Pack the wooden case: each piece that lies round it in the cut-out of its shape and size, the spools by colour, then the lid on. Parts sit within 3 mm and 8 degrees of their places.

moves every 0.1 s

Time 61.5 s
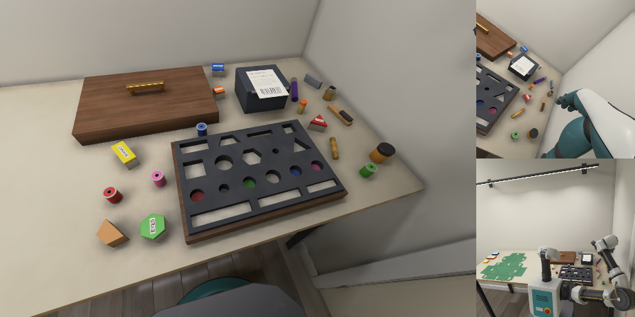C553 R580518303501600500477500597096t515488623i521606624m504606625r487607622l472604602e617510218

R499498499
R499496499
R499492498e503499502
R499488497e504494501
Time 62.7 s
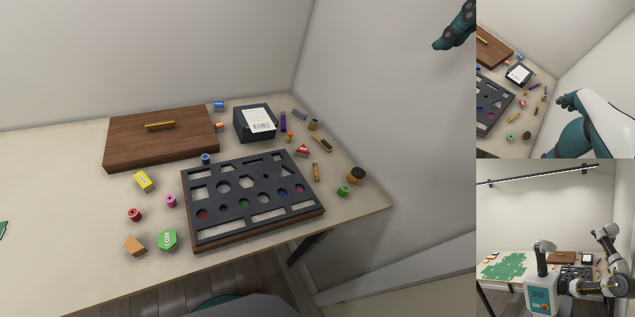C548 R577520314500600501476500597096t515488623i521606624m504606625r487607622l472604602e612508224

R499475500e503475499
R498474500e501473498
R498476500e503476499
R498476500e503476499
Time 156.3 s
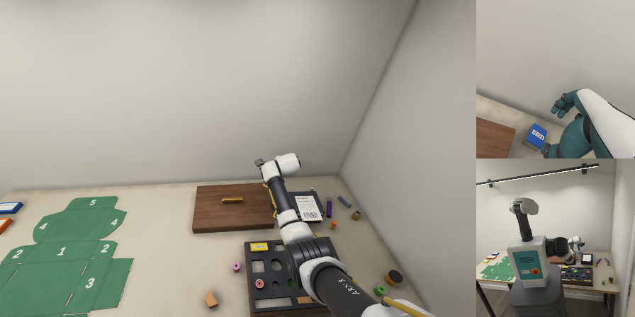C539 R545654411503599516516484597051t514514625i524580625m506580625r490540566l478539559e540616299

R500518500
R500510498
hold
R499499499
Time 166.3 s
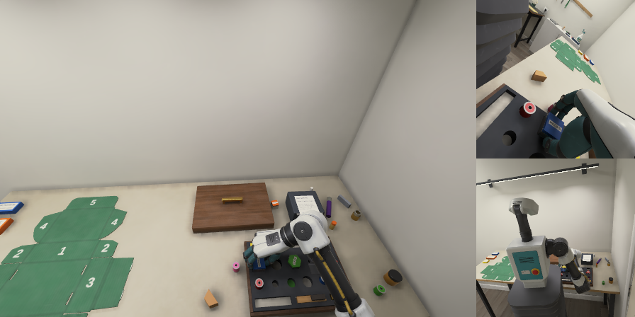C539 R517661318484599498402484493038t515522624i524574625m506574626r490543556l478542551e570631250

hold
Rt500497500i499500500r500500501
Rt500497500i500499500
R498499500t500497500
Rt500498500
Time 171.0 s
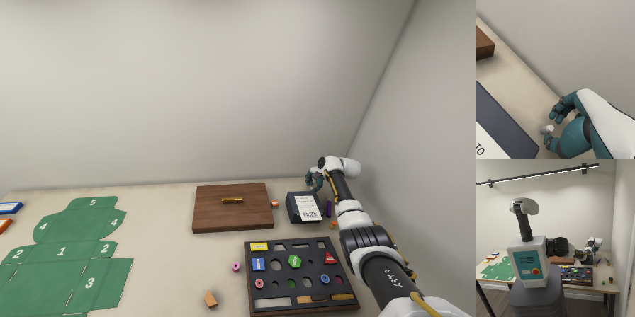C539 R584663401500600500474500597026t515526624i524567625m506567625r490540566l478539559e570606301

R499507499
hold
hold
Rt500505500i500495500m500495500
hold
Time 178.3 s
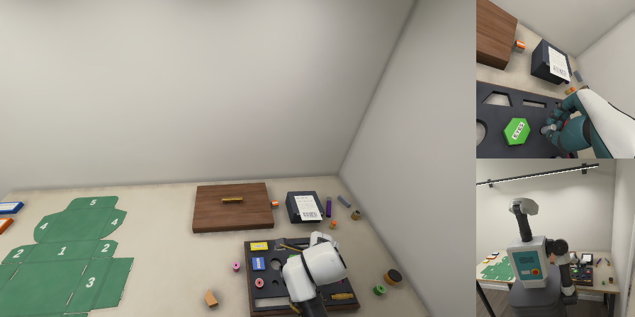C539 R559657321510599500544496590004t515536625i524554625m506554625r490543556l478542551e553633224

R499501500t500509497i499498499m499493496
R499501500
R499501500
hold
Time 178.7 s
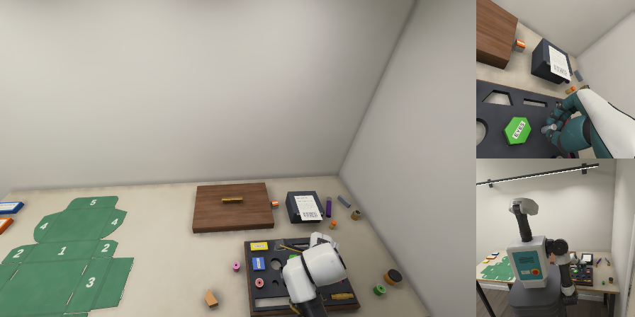C539 R559657321510599500544496590003t515536624i524554625m506554625r490543556l478542551e554633223

R499500501
Rt500510497i499497499m500493497
Rt500512496i499496499m500492496
R499497501
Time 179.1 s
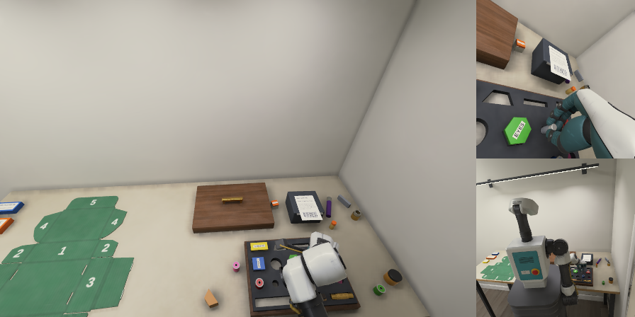C539 R559657321510599500544496590003t516536624i524554625m506554625r490543556l478542551e554633224

R499493501
R498492501t499510497i499497499
R498496500t499508497m500494497
hold
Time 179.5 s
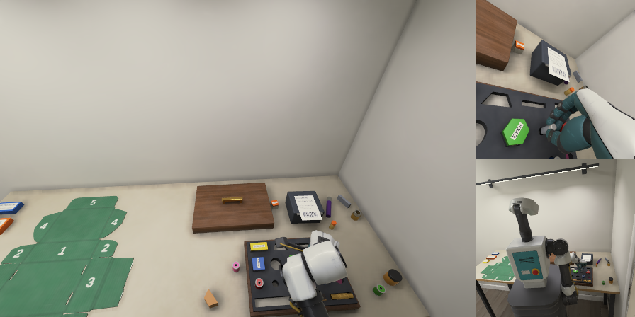C539 R559655321510599500544496590003t516536624i524554625m506554625r490543556l478542551e553633224

hold
Ri499498499
hold
R499499501
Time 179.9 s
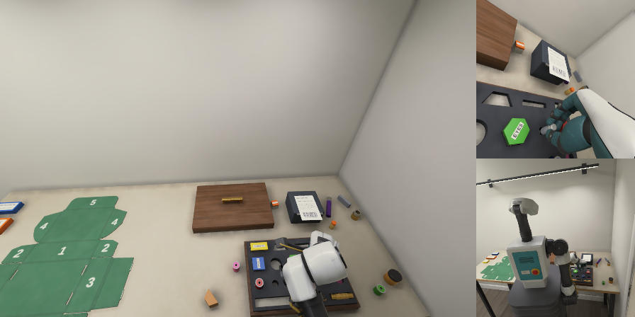C539 R559656321510599500544496590004t516536624i523555625m506554625r490543556l478542551e553633224

R499500501
R499501501
hold
R499502500
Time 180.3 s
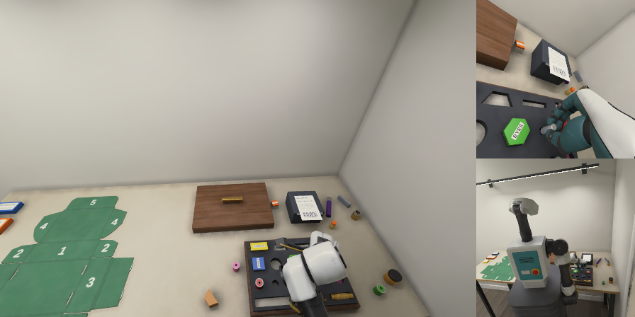C539 R559656321510599500544496590004t516536624i523555625m506554625r490543556l478542551e554633224

R498502500
R498502500
R498501501
R499501501
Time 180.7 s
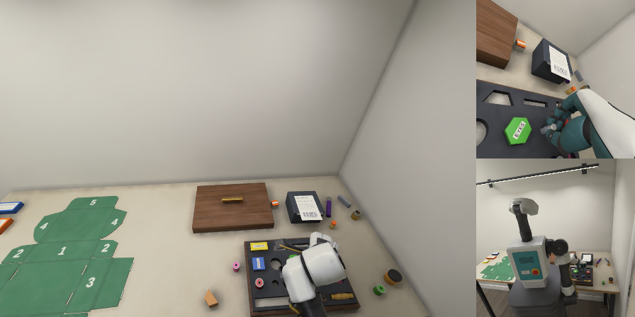C539 R559657321510599500544496590004t516536624i523555625m506554625r490543556l478542551e553633224

Rt498508498
hold
hold
R499502501
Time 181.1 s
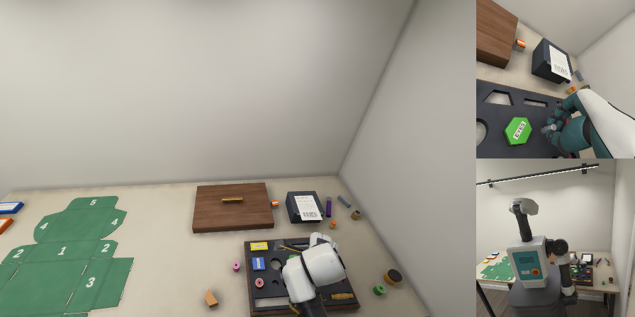C539 R559658321510599500544496590004t515536624i523555625m506554625r490543556l478542551e553633223

R499505501
R499507500t499510497m500493497
R499507500t499507498m500495498
Rt500502499i500499500m500498499
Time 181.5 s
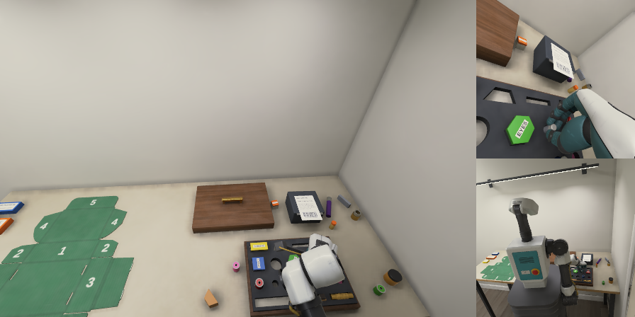C539 R559661321510599500544496590004t515536624i523555625m507554625r490543556l478542551e554633223

Rt500499500i500501500m499501500
R498499500t500497500i500503500m500503500
Rt500495500i500505500m500505500
Rt500495500i500507500m500508500r500498504l501499504
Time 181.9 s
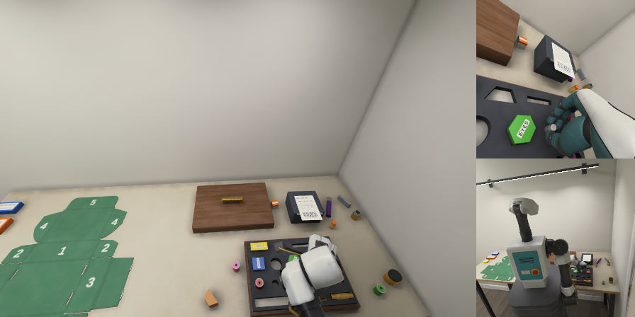C539 R559661321510599500544496590010t515532624i523558625m506557625r490543556l478542551e553633222

Rt500499500i500505500m500505500r500499503l500499503
Rr500498507l501498506
Rr500499504l500500503
Rr500500504l500500503
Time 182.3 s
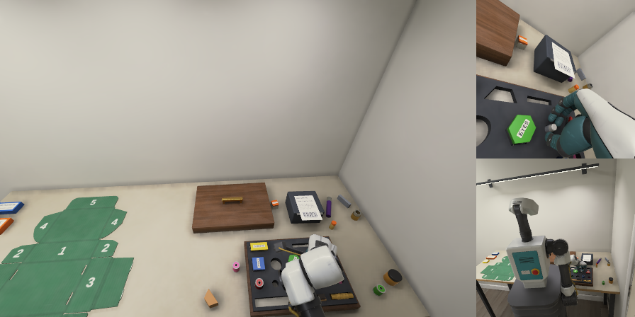C539 R559661321510599500544496590017t515531624i523562625m506562626r490541561l478540556e553633222

Rr500500502l500500502
Rr500500502
hold
Rr500500502l501500501
R500493501r500499501
R501482503r500499501l501499501
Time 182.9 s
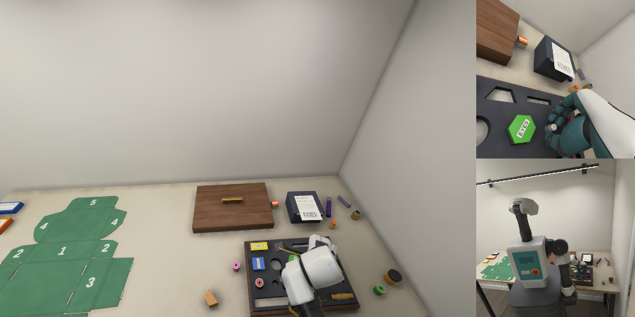C539 R559661321510599500544496590017t515531624i523563625m506562626r490541565l479540559e553633223

R506471510500503500500t500496500i500504500m500504500
R514466519500506501500
R524471530500508501500
R532483537500510501500
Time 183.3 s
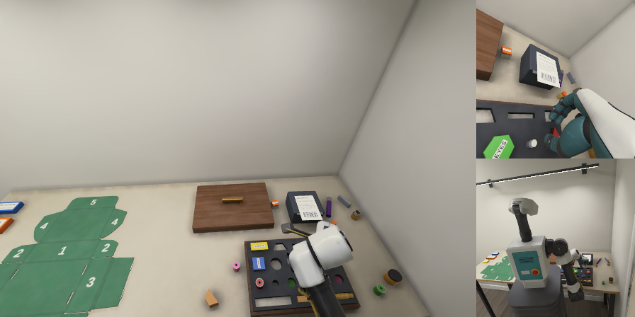C539 R565649328509600499550496586024t515528624i523566625m506566626r490540566l479539560e566632235

R536493541501512501500
R536497542501513502500
R535498542501513502500
R534498542501513502500
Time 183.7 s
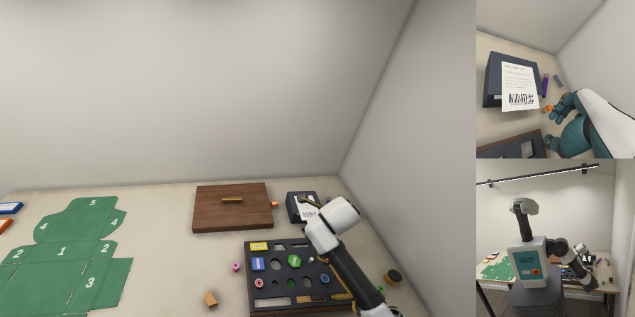C539 R578648342507600499562497578024t515527624i523566625m506566626r490540566l479539560e583625252

R535498542501512501500
R535498542501512501500
R536498542501512501500
R535499542501512501500
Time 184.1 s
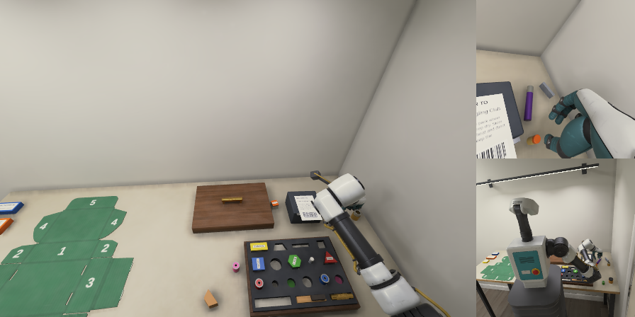C539 R592647359504600499575498566024t515527624i523566625m506566626r490540566l479539560e585620268

R535499541501512501500
R534499541501512501500
R533501540501512501500
R531507537501511501500
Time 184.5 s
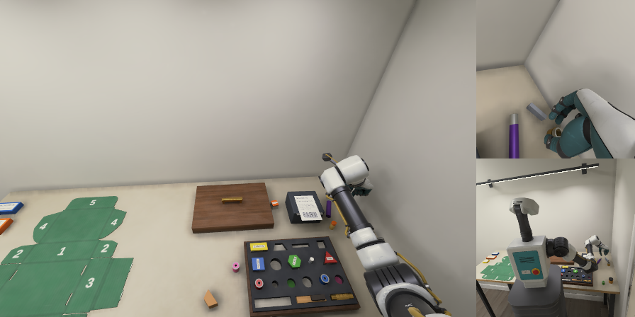C539 R607647376501600499585500552024t515527624i523566625m506566626r490540566l479539560e579614286

R524516529501508500500
R515524518500505500500
R506528509
R501525502501501499500
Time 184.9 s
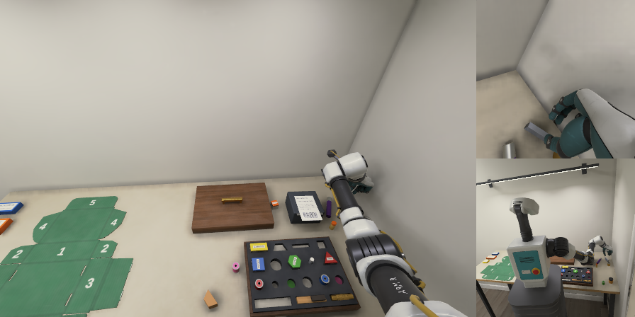C539 R617656386499600498591502542024t515527624i523566625m506566626r490540566l479539560e572609298

R498519499
hold
hold
hold
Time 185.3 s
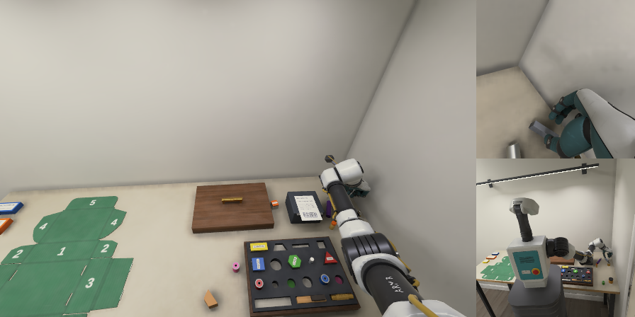C539 R617661387500600500591501542024t515527624i523566625m506566626r490540566l479539560e571609298

hold
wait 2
R499498497
R499497497
hold
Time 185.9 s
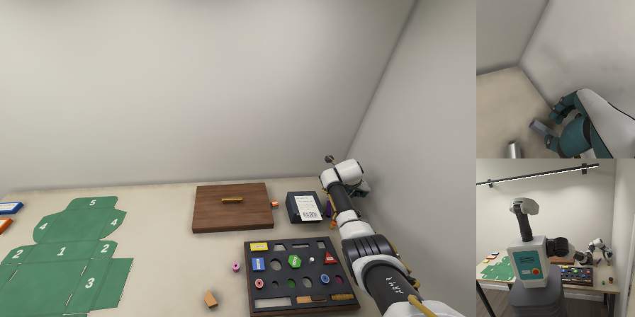C539 R617661386500600500591500542024t515527624i523566625m506566626r490540566l479539560e571610298

hold
hold
R499505499
R499511499500499500500
R499515498
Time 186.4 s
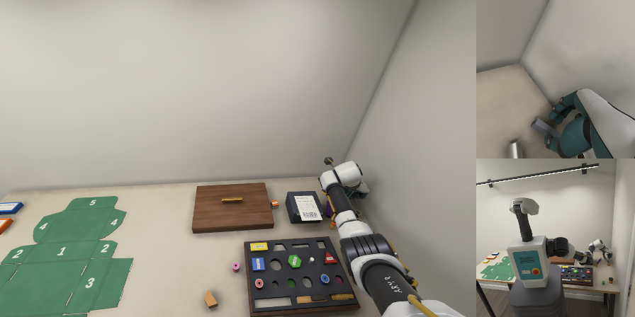C539 R617665386500600499590501543024t515527624i523566625m506566626r490540566l479539560e570610298

R499512498
R499507499
R499501499
hold
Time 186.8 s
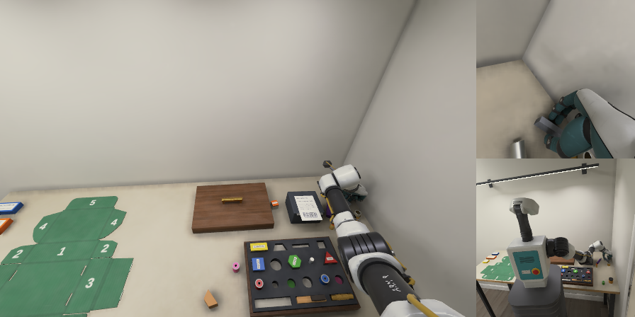C539 R617668386500600499590501543024t515527624i523566625m506566626r490540566l479539560e569609299

Rt500506500i500495500m500494500
hold
Rt500506500i500495500m500494500
Rt500505500i500495500m500494500
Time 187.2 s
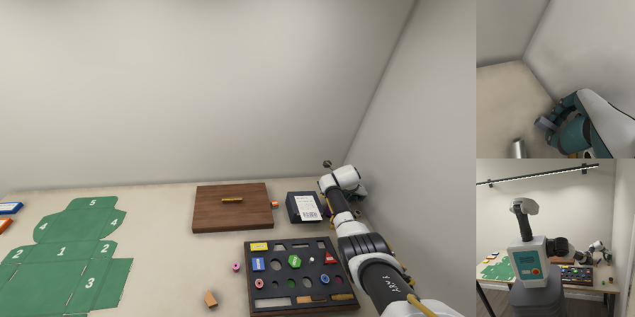C539 R617668386500600499590501543012t515533624i523561625m506560626r490540566l479539560e569610299

Rt500504500i500495500m500494500
Rt500505500i500495500m500494500
Rt500500499i500496500m500500499
Rt500506498i500498499m500497498
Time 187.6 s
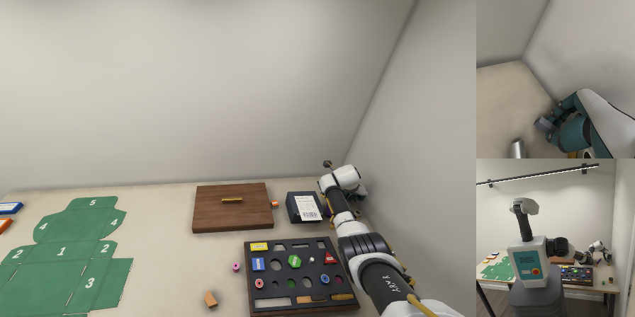C539 R617668386500600499590501543009t515534625i524557626m507557626r490540566l479539560e569609299

Rt501512496i499496498m499494497r500500497l500500498
Rt502516495i499495498m499492497
Ri499495498r500500497l501500497
Rt501514496i499494498r500500497l501501497
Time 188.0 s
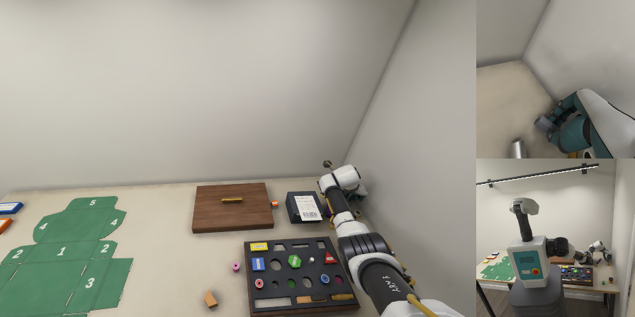C539 R617668386500600499590501543007t515536624i524557625m506557626r490540563l479539557e569610299

Rr500500497
Rr500500497l500500498
Rr500500497l500500498
hold
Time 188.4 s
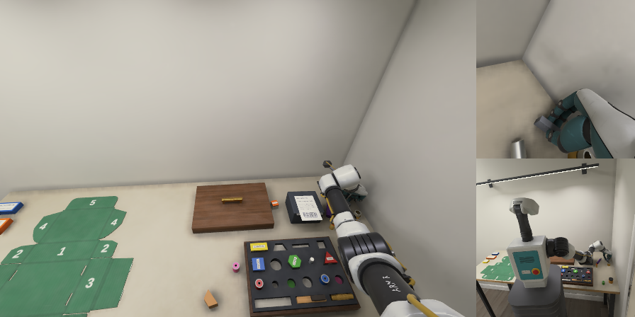C539 R617668386500600499590501543007t515536625i524558626m506557626r490540559l479539554e569610299

R500491498r500501498l500501498
R500478498
R498462497501499500500
R494449494500497500500r499501498l500501499
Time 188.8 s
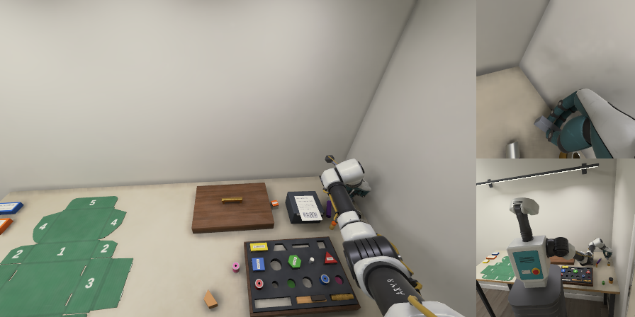C539 R617661386500600500590500543007t515536625i524558626m506557626r491541558l479540552e571610297

R486449487500493500500
R477460480500487500500
R469475473500482500500r500502499l500501499
R465486470499480500500
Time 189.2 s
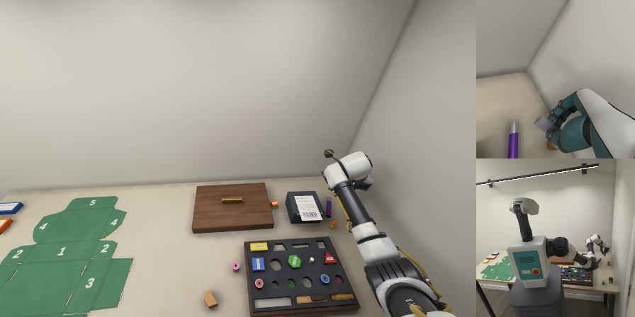C539 R607644378500600500580499559006t515536625i524558626m506557626r490542556l478542551e581613286

R463494468499479500500
R462498468500479501500
R462499468500479501500
R462499468500479501500
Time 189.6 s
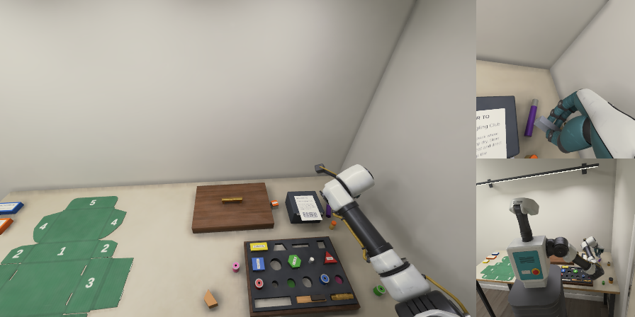C539 R592644366501600500560499580006t515536625i524558626m506557626r490543556l478542551e590615270

R463499469499479500500
R463499469499479500500
R462499469500479501500
R462500469500479501500
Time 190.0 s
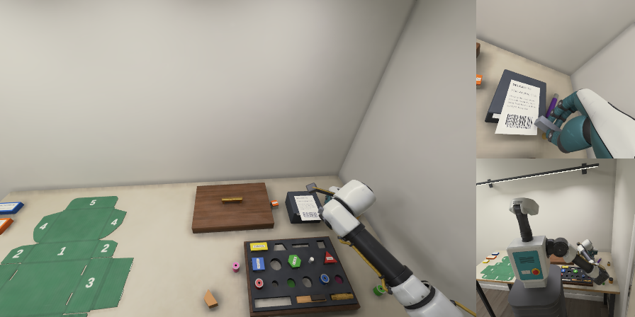C539 R580644355501600500539499592006t515536625i524558626m506557626r490543556l478542551e597613258

R462499469500479501500
R462499470499479501500
R462501471499479500500
R463505472500480500500
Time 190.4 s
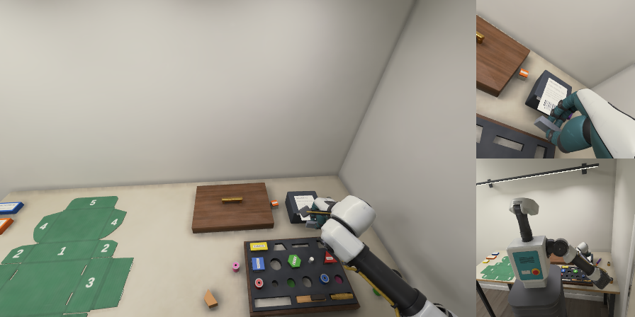C539 R563644342501600500507500600006t515536625i524558626m506557626r490543556l478542551e600612249

R467511475500482500500
R475521481500487501500
R484528488500492501500
R492530495
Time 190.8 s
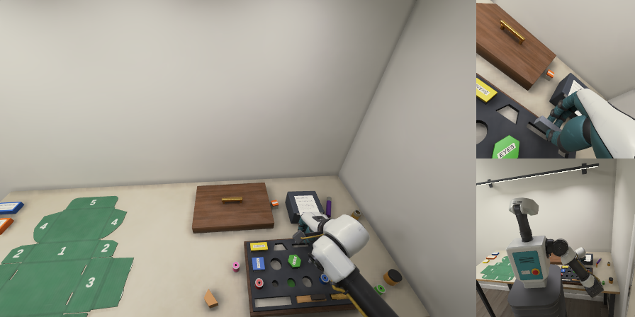C539 R555653335500600500491500600006t515536625i524558626m506557626r490543556l478542551e589621239

R497523499499499500500
R498512500
hold
hold
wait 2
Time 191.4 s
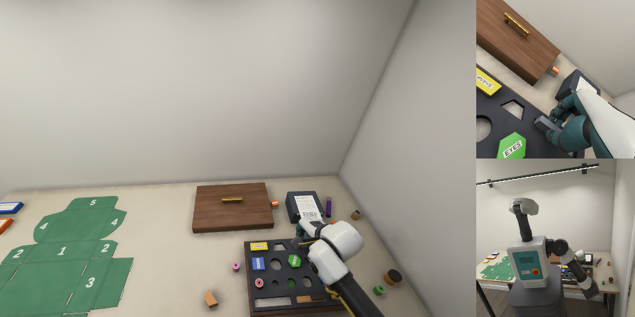C539 R555658334500600499490501600006t515536625i524558626m506557626r490543556l478542551e584624236

R499499502
R499500503
hold
R498499501
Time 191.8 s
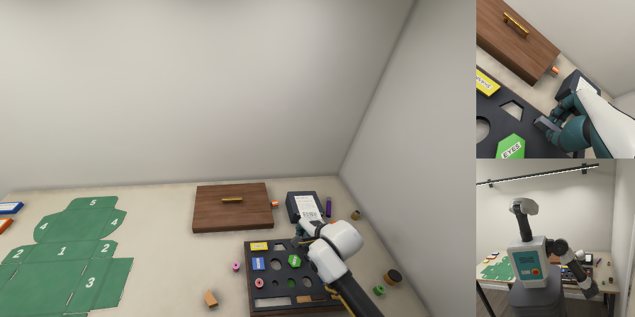C539 R555658335500600499490501600006t515536625i524558626m506557626r490543556l478542551e584624237

hold
hold
R498499500501501497500
R497500500501502494500
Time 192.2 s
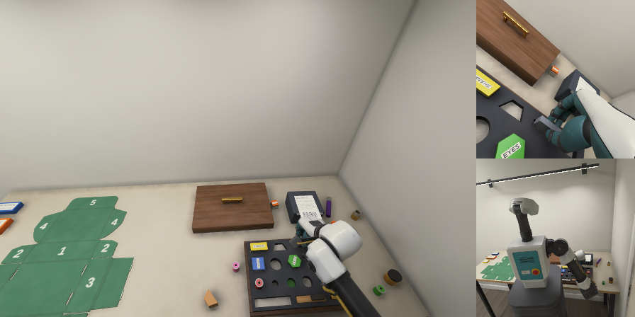C539 R554658335502600500491500600006t515536625i524558626m506557626r490543556l478542551e582625237

R496501500501502495500
R497502500
R499502500
R500503500
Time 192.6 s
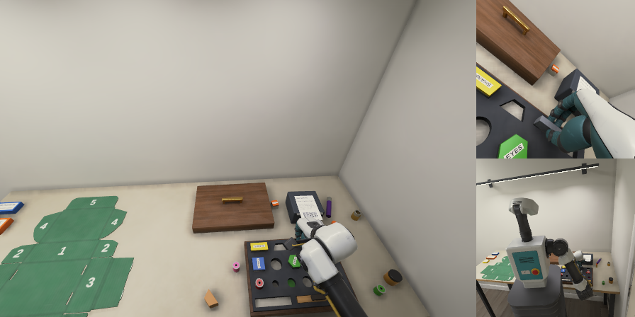C539 R554659335506600501492500600006t515536625i524558626m506557626r490543556l478542551e576629236

R500502501
R499502501i498493497
hold
hold
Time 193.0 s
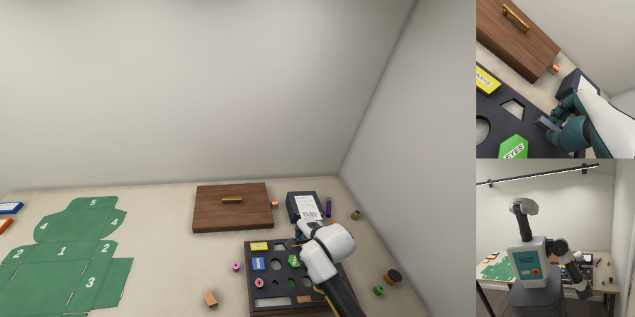C539 R554660335506600501492500600006t515536625i523557625m506557626r490543556l478542551e575629235

hold
R499503500
R499506500t500510497i500495499m500495498
Rt500503499i500498499m500498499
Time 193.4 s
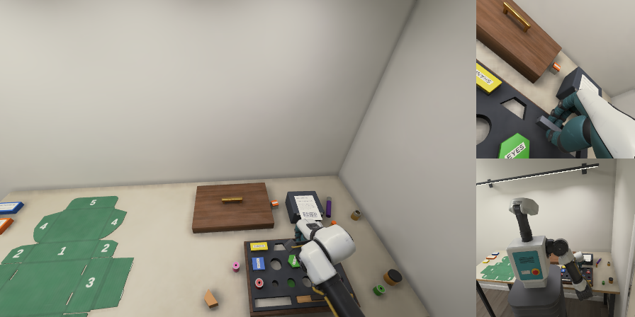C539 R555662335505600501492500600007t515536625i523558625m506557626r490543556l478542551e574629235

R498501500t500499500i500501500m500501500
Rt500497500i499503500m500503500
Rt500496500i500505500m500505500
Ri500504500
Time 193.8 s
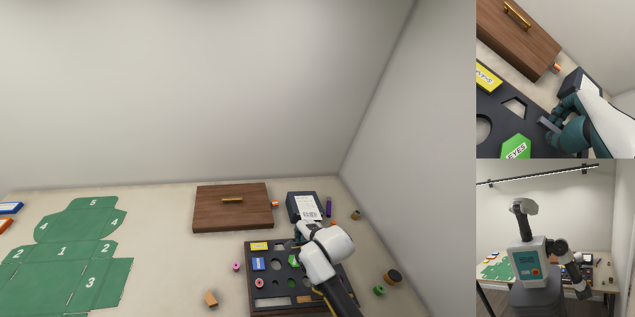C539 R554662335506600501492500600015t515532625i523561625m506561626r490543556l478542551e574629235

Ri500501500m500503500r500499502l500499501
Rm500501499r500497503l501497503
Rr500498506l500499504
Rt500500499i501500500r500499504l500499503
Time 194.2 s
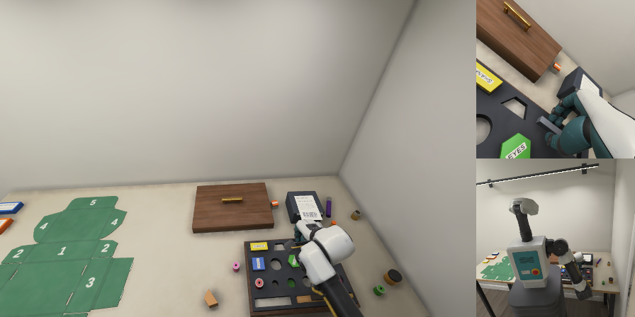C539 R554662335505600501492500600017t515531625i523562625m506563625r490540560l478540554e574629235

Rt500501500l500501504
Rr500500502l501499504
Rl501499504
Rr500500502
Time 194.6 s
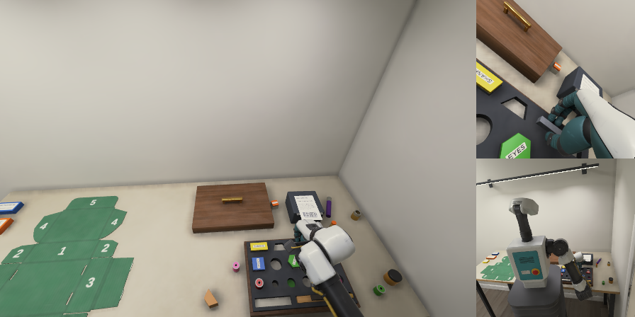C539 R554662335505600501492500600016t515531625i524562625m506563625r490540563l479539558e574629235

R499492501r500500502
R500480502500499500500r500500502
R504470508500496500500t500491500i500509500m500508500r500500502
R510467516501490500500
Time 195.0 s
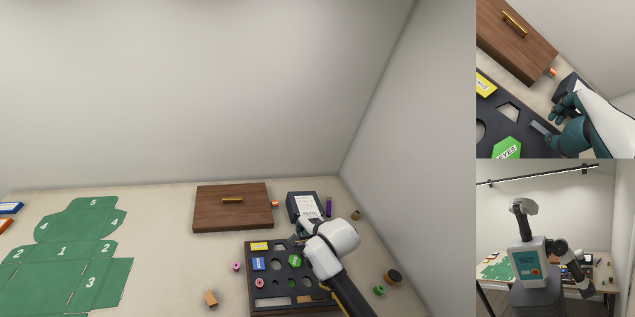C539 R556654337505600501489499599025t515527625i524567625m506567625r490540565l479539560e580627238

R515470523501486499500
R517480527501483499500
R518489530501482500500
R519495531502481499500
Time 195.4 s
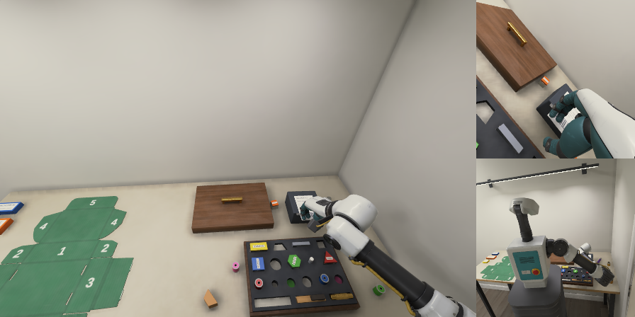C539 R563648348506600504465498594033t515523625i524571625m506571625r490540566l479539560e604607251

R520497530502480499500
R522498530502480499500
R524498529502481499500
R525499528502481498500
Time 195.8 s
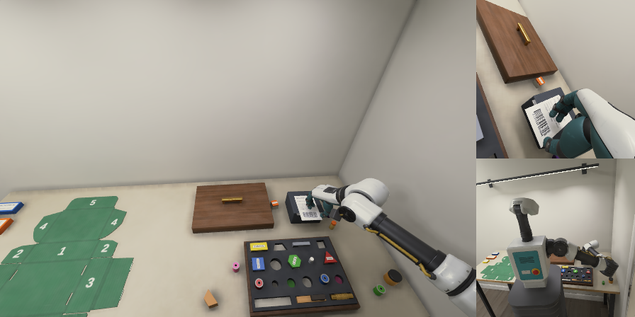C539 R571647358506600507444497583033t515523625i524571625m506571625r490540566l479539560e610596260

R526499527502481498500
R527499526502480498500
R528499524502480498500
R529499523502480497500
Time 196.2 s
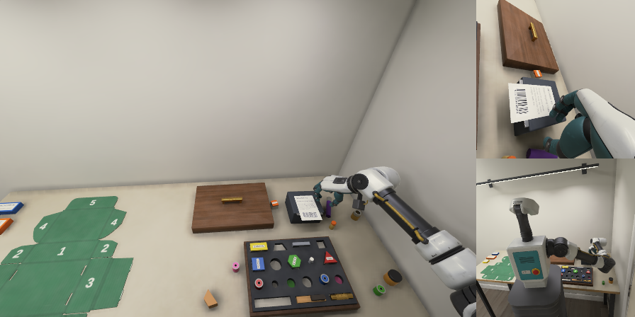C539 R584647370506599512422498562033t515523625i524571625m506571625r490540566l479539560e606597270

R529501523502481497500
R527507521502482497500
R523514518502484497500
R516523513501488497500
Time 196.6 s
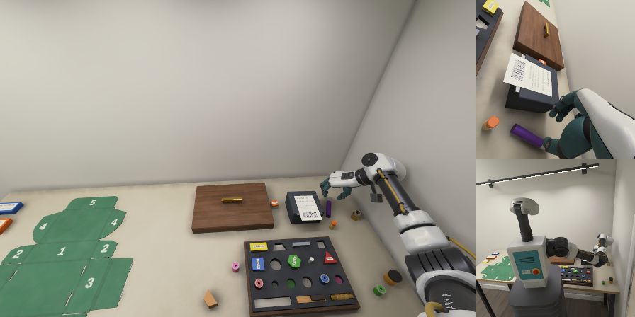C539 R595652378506599516409499542033t515523625i524571625m506571625r490540566l479539560e596600285

R509528507500493498500
R504528502500496498500
R501521499
R500511498
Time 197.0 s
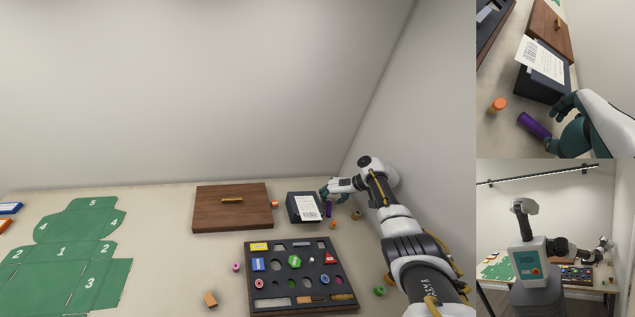C539 R597662380507599516407500537033t515523625i524571625m506571625r490540566l479539560e588601293

hold
hold
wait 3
R500497497
hold
